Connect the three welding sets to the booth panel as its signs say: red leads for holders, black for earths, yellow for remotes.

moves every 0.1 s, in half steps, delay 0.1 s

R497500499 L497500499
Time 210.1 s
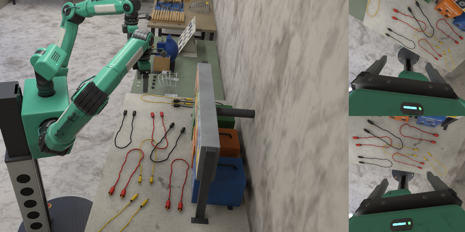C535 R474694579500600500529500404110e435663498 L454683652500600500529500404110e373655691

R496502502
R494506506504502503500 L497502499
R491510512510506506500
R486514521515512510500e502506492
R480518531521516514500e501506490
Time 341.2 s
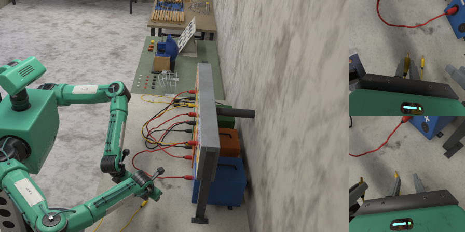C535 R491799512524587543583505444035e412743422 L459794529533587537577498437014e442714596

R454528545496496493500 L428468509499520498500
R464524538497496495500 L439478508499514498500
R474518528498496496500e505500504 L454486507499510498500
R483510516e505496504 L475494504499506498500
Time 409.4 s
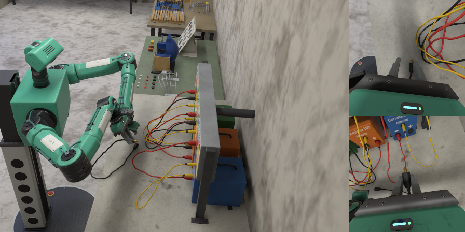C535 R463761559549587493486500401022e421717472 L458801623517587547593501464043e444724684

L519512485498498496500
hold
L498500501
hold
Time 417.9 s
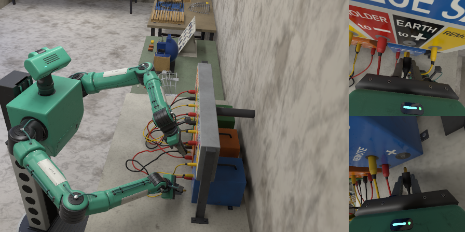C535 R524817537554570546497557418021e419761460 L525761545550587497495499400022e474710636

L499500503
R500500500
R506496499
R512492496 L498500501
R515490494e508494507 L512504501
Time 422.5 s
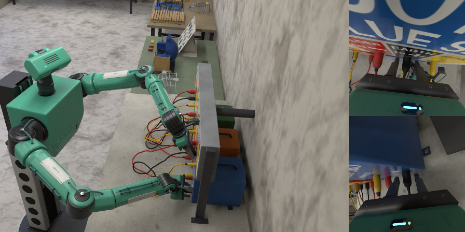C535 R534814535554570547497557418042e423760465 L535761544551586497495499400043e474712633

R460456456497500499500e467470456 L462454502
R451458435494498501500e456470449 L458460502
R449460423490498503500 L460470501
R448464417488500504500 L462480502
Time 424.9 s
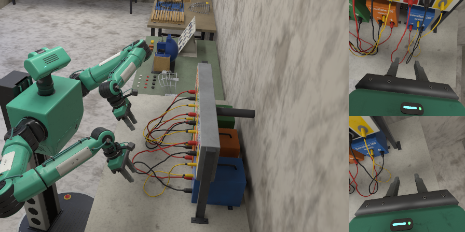C535 R472749491551586498489504401042e374722434 L465742565550587496491500400043e464688656

R497500504
hold
R497500504
R497500504
R497500504 L497502504
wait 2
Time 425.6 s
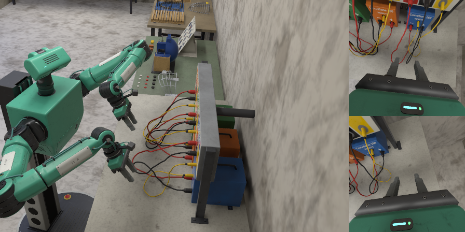C535 R472749491551586498489504401042e374722435 L465742565550587496491501400043e464688656

hold
hold
hold
hold
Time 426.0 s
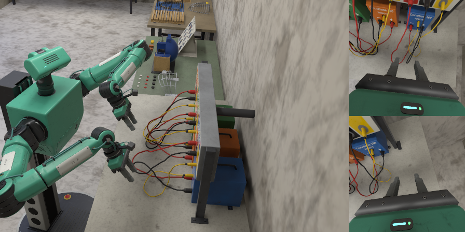C535 R472749491551586498489504401042e374722435 L465742565550587496491501400043e464688656

hold
hold
hold
hold
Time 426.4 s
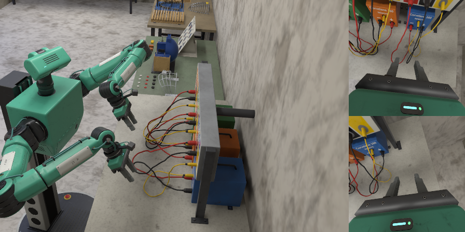C535 R472749491551586498489504401042e374722435 L465742565550587496491501400043e464688656

done
